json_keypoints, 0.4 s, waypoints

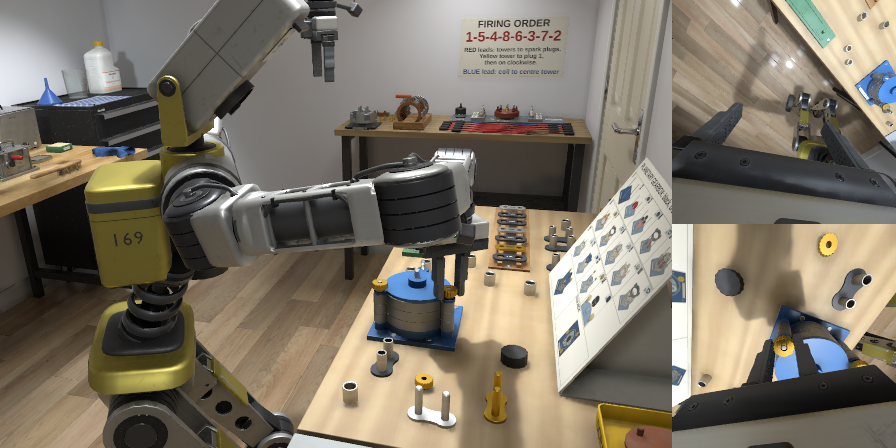R 432 -161 920, 0 0 -100, -100 -5 -1, 27. L 339 340 1229, 0 0 -100, 0 -100 0, 110. Base. Camera 54 -972 1366, 21 91 -35, 97 -24 -3
{"right": {"points": [431.8, -161.6, 1040.3, 455.7, -159.8, 920.4, 409.0, -162.3, 920.2]}, "left": {"points": [338.7, 340.2, 1349.3, 338.9, 275.2, 1229.4, 338.7, 405.2, 1229.3]}, "base": [0.0, 0.0, 0.000]}

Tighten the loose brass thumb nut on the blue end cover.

{"right": {"points": [431.0, -161.1, 1040.3, 462.3, -158.9, 920.5, 400.6, -162.5, 920.2]}, "left": {"points": [338.4, 340.1, 1349.4, 338.7, 275.1, 1229.4, 338.5, 405.1, 1229.4]}, "base": [-0.2, 0.0, 0.000]}
